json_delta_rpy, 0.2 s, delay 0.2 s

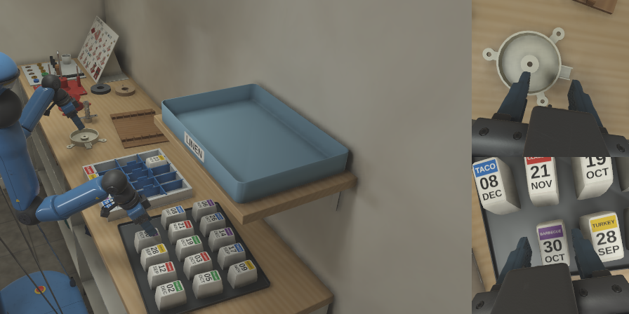R 426 -407 99, 43 -5 -90, -11 -99 0, 58. L 398 350 111, 39 0 -92, 0 -100 0, 55. Base. Camera 21 -1544 1141, 45 71 -54, 86 -51 6

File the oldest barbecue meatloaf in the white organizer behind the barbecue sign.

{"right": {"position": {"x": 0.1, "y": 0.3, "z": -15.2}, "rotation": {"roll": 0.0, "pitch": 0.0, "yaw": -0.2}, "grip": 0.59}}
